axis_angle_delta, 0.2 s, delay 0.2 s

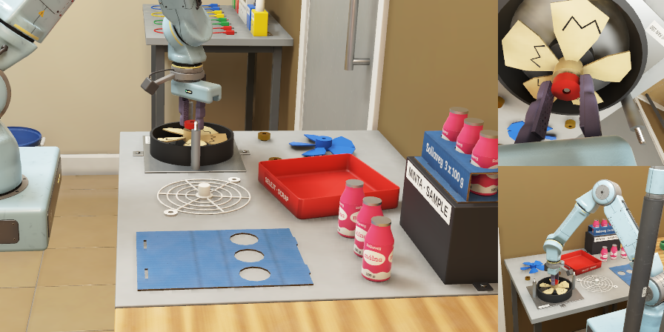R 436 263 71, 0 0 -100, -70 72 0, 30. Base. Camera 319 -1387 572, 14 93 -34, 99 -14 4

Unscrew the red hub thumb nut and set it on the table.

position: -0.2 -1.2 0.1; rotation: 0.01 0.00 1.00 52.0; gripper: 1.3
base: 0.0 0.0 0.0
